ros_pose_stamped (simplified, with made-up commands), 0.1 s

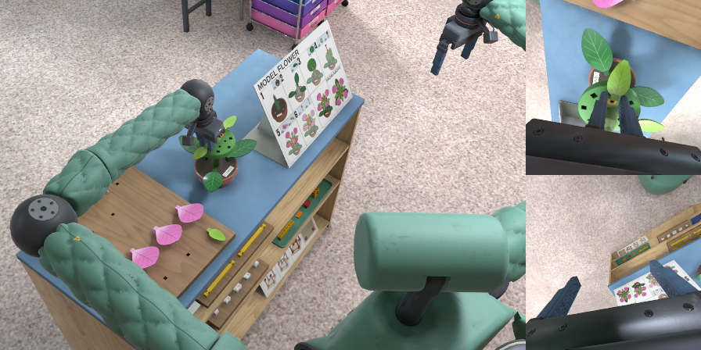R 493 -651 429, 0 0 -100, 0 100 0, 110. L 801 -90 177, 6 -16 -98, 93 36 0, 19. Camera -77 450 1293, 48 -42 -77, -60 -80 5
right_pose: {position: {x: 0.4935, y: -0.6507, z: 0.4290}, orientation: {x: 0.000, y: -1.000, z: -0.002, w: 0.002}}
right_gripper: {position: 0.1100}
left_pose: {position: {x: 0.8011, y: -0.0897, z: 0.1772}, orientation: {x: 0.566, y: 0.820, z: -0.048, w: 0.072}}
left_gripper: {position: 0.0187}

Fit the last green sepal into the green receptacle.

right_pose: {position: {x: 0.4934, y: -0.6506, z: 0.4291}, orientation: {x: -0.001, y: -1.000, z: -0.001, w: 0.002}}
left_pose: {position: {x: 0.8015, y: -0.0897, z: 0.1993}, orientation: {x: 0.566, y: 0.820, z: -0.048, w: 0.072}}
